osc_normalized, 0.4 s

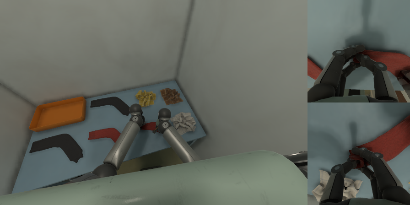R 439 -122 821, 2 1 -100, 74 67 2, 0, tips 0 -4 144, 23 -7 142, 0 14 148, -23 -7 142. L 489 42 820, -1 1 -100, 8 -100 -1, 0, tips 0 2 142, 23 5 142, 0 -14 148, -23 6 141. Base. Head -9 54. Camera 125 -12 1624, 57 -9 -81, -15 -99 0

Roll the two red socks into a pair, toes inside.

[-0.001, 0.003, 0.119, 0.000, 0.000, 0.000, 1.00, 0.000, 0.000, 0.000, 0.000, 0.000, 0.000, 0.000, 0.000, 0.000, 0.000, 0.001, 0.007, -0.002, -0.003, 0.120, 0.000, 0.000, 0.000, 1.00, 0.000, 0.000, 0.000, 0.000, 0.008, -0.004, 0.000, 0.008, 0.000, 0.000, 0.000, 0.000, 0.000, 0.000, 0.000, 0.000, 0.000]
